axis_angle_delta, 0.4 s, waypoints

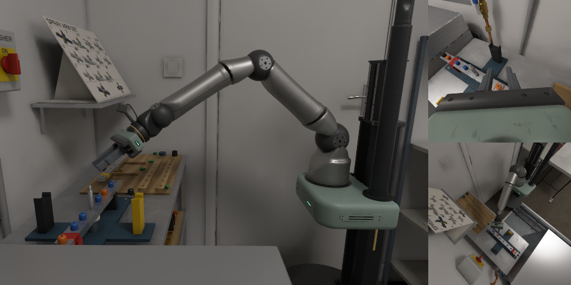R 782 275 154, 68 49 -54, 57 -82 -2, 28. Base. Camera 478 1070 403, -1 -97 -23, -100 1 1

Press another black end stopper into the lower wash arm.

position: 4.4 -13.4 -3.2; rotation: -0.09 0.16 -0.98 12.8
base: 0.0 0.0 0.0
